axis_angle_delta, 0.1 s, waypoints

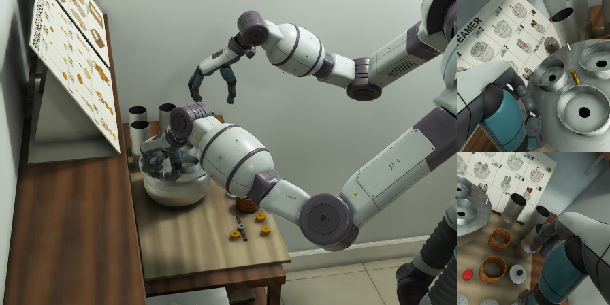R 715 -291 205, -1 0 -100, 100 6 -1, 78, tips 21 9 153, 34 107 155, 9 108 155. L 816 55 127, -1 0 -100, -93 37 1, 6, tips 24 -38 134, 27 -73 135, 9 -55 84. Base. Camera 452 1608 1174, 10 -85 -52, -99 -12 1

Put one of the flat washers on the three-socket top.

right gripper: 7.8; thumb: 0.0 0.1 0.0; index: 0.0 0.0 0.0; middle: 0.0 0.0 0.0
left position: 0.0 0.0 0.0; rotation: -0.02 -0.93 0.36 0.6; gripper: 0.4; thumb: -0.1 0.0 0.0; index: 0.0 0.1 0.0; middle: 0.0 0.0 0.0
base: 0.0 0.0 0.0
